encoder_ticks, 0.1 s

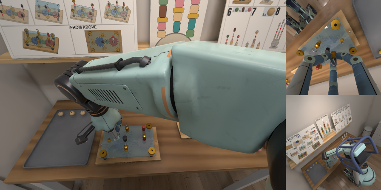R joints -50 8 95 -23 71 34, 363 294 110, 12 -15 -98, 92 40 5, 7, tips 0 -15 146, 12 7 146, -4 2 145. Torso joints 28. Base. Head -3 42. Camera 105 205 518, 74 -4 -67, -5 -100 0
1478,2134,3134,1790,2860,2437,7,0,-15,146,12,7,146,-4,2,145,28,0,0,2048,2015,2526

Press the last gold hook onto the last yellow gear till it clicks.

1461,2176,3098,1796,2858,2451,0,0,-4,141,1,-4,138,1,-1,142,28,0,0,2048,2015,2526
